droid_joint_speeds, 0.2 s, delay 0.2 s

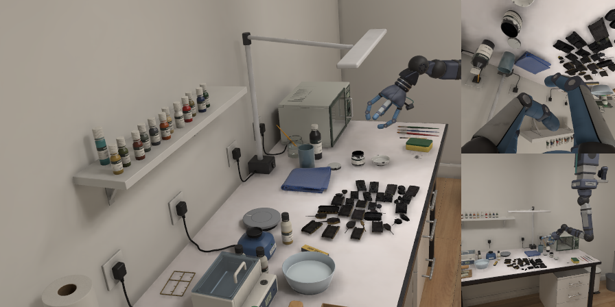R joints -123 -20 129 -3 -68 -55, -199 288 968, -38 55 -74, -92 -14 37, 70, tips 0 28 101, 26 0 147, 0 114 129, -26 0 146. Torso joints 582. Base. Camera -2117 -168 1731, 80 45 -40, 44 -89 -13

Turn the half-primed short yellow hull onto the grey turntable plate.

[0.00, 0.00, 0.00, 0.01, 0.00, 0.00, 0.54, 0.000, 0.000, 0.000, 0.000, 0.000, 0.000, 0.000, 0.000, 0.000, 0.000, 0.000, 0.000, 0.000, -0.272, -0.084, -0.01]
